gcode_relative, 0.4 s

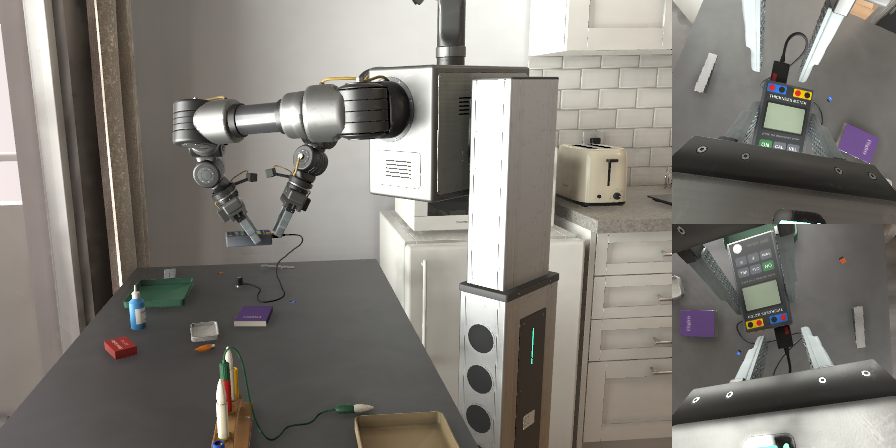R 520 128 157, 24 38 -89, 85 -53 0, 48. L 540 192 149, -29 -44 -85, -84 54 1, 65. Base. Camera -811 1160 523, 71 -67 -21, -69 -73 -2

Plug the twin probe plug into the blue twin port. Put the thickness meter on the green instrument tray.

T1 G91 G1 X-5.0 Y-8.9 Z11.2
T2 G91 G1 X0.0 Y0.0 Z0.0 A0.0 B0.0 C0.0 S54.2
